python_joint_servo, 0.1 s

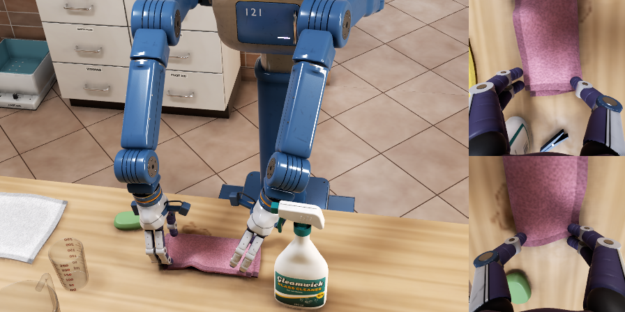R joints 108 -4 55 13 -53 -5, 677 -150 21, -1 16 -99, 100 1 -1, 65, tips 0 -42 146, 12 40 147, -12 41 146. L joints 111 -13 61 36 -43 -23, 680 27 35, 11 -36 -92, -98 14 -17, 74, tips 0 47 146, 12 -45 147, -12 -45 146. Torso joints 778. Camera 1586 227 1113, -73 -17 -66, -19 98 -5
right.servo_j([1.885, -0.069, 0.954, 0.233, -0.921, -0.083])
right.gripper.move(0.065)
right.move_thumb(0.000, -0.042, 0.146)
right.move_index(0.012, 0.040, 0.147)
right.move_middle(-0.012, 0.041, 0.146)
left.servo_j([1.942, -0.228, 1.065, 0.631, -0.751, -0.400])
left.gripper.move(0.074)
left.move_thumb(0.000, 0.047, 0.146)
left.move_index(0.012, -0.045, 0.147)
left.move_middle(-0.012, -0.045, 0.146)
torso.move(0.778)

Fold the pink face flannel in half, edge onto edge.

right.servo_j([1.879, -0.069, 0.949, 0.233, -0.923, -0.082])
right.move_thumb(0.000, -0.041, 0.146)
right.move_index(0.012, 0.042, 0.147)
right.move_middle(-0.012, 0.041, 0.147)
left.servo_j([1.946, -0.228, 1.071, 0.629, -0.751, -0.395])
left.gripper.move(0.070)
left.move_thumb(0.000, 0.045, 0.146)
left.move_index(0.012, -0.042, 0.147)
left.move_middle(-0.012, -0.042, 0.146)
